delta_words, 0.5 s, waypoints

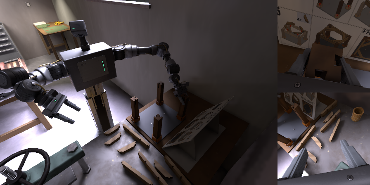R -326 485 445, 68 73 0, -1 0 -100, 70. L 350 775 824, 44 74 -51, -76 0 -65, 55. Base. Camera 1801, -3 63 78, 100 4 0

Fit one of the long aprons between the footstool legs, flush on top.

R right 0 L right 1 up 2 tipaway 0 open 13 B500500500
